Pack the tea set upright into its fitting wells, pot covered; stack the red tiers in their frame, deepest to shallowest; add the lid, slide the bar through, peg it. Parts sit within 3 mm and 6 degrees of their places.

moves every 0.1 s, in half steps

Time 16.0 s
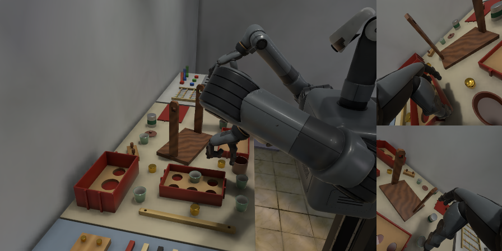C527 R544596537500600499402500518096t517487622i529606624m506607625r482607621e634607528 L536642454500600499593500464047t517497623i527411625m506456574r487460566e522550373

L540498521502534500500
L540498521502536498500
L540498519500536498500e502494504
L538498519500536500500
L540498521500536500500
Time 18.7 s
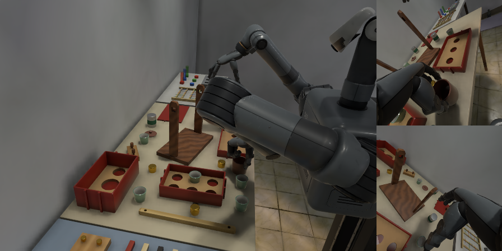C527 R544596537500600499402500518096t517487622i529606624m506607625r482607621e634607528 L555651464500600500556500417032t516487623i527420625m506456571r487460563e521557379

Lm500500497r500500497
Lt503484498m500500497r500500497
L500496500m500500497r500500497
L500484500
L496466498m500500497r500499498
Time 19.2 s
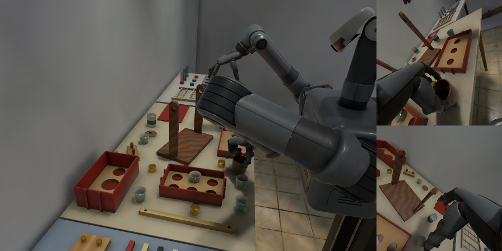C527 R544596537500600499402500518096t517487622i529606624m506607625r482607621e634607528 L555650464500600500556500417032t516487624i527420625m506456567r487460559e521556379

L484444495e507456469
L467430491e510446453
L438440483m500499498r500499499e504458435
L416460477e498476426
L405478474e498488430
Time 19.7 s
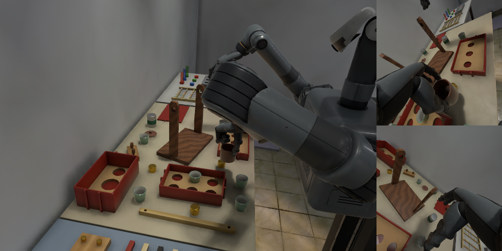C527 R544596537500600499402500518096t517487622i529606624m506607625r482607621e634607528 L540634460500600500556500417033t516487623i527420625m506455563r487458557e522546365

L401488472e499494438
L401490474e499498444
L401490474e502496452
L401492474500502500500e504496459
L401492474e507494467
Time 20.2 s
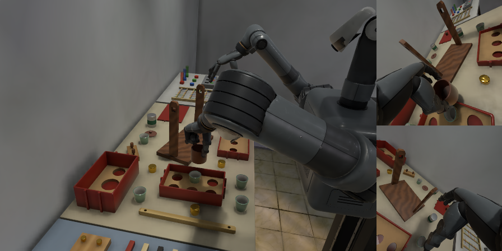C527 R544596537500600499402500518096t517487622i529606624m506607625r482607621e634607528 L512632453501600500555500416033t516487623i527420625m506455563r487458557e522545350

L401490472e506494475
L401488474e505494484
L401490474e503496492
L401492472e502498498
L401490474e500502502
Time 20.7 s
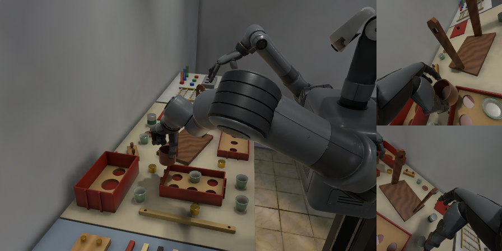C527 R544596537500600499402500518096t517487622i529606624m506607625r482607621e634607528 L484630446501600500555500416033t516487623i527420625m506455563r487458557e523544346

L401490474e494510503
L401490474
L401490472
L401492472
L401494474498502502500
